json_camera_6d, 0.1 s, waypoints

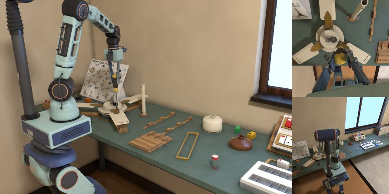R -180 -101 1695, 2 94 35, 88 15 -45, 31. Base. Camera 689, -3 -95 -31
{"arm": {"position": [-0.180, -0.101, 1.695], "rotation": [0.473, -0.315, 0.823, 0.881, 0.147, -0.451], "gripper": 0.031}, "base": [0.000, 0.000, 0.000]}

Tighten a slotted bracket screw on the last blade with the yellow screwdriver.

{"arm": {"position": [-0.180, -0.099, 1.695], "rotation": [0.702, -0.267, 0.660, 0.711, 0.214, -0.670], "gripper": 0.022}, "base": [0.000, 0.000, 0.000]}
